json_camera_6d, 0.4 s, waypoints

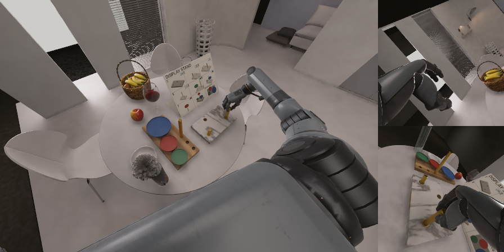R 257 -108 801, -7 56 82, -98 10 -15, 10, tips 17 34 122, 25 59 125, 6 61 124, -13 55 121. L -561 -122 340, -17 -4 99, 14 99 6, 60, tips 17 -9 124, 27 -85 125, 6 -85 125, -16 -85 121. Base. Head -24 55. Camera 1449, 0 -57 -82
{"right": {"position": [0.257, -0.108, 0.801], "rotation": [0.164, 0.821, -0.547, -0.984, 0.097, -0.149], "gripper": 0.010, "thumb": [0.017, 0.034, 0.122], "index": [0.025, 0.059, 0.125], "middle": [0.006, 0.061, 0.124], "ring": [-0.013, 0.055, 0.121]}, "left": {"position": [-0.561, -0.122, 0.340], "rotation": [0.975, -0.151, 0.161, 0.143, 0.988, 0.060], "gripper": 0.060, "thumb": [0.017, -0.009, 0.124], "index": [0.027, -0.085, 0.125], "middle": [0.006, -0.085, 0.125], "ring": [-0.016, -0.085, 0.121]}, "base": [0.000, 0.000, 0.000], "head": [-0.424, 0.967]}

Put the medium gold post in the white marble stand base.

{"right": {"position": [0.257, -0.105, 0.805], "rotation": [0.164, 0.818, -0.552, -0.984, 0.096, -0.150], "gripper": 0.014, "thumb": [0.017, 0.031, 0.123], "index": [0.025, 0.062, 0.125], "middle": [0.006, 0.064, 0.125], "ring": [-0.013, 0.058, 0.121]}, "left": {"position": [-0.561, -0.124, 0.342], "rotation": [0.975, -0.150, 0.161, 0.142, 0.988, 0.058], "gripper": 0.060, "thumb": [0.017, -0.009, 0.124], "index": [0.027, -0.085, 0.125], "middle": [0.006, -0.085, 0.125], "ring": [-0.017, -0.086, 0.121]}, "base": [0.000, 0.000, 0.000], "head": [-0.423, 0.967]}
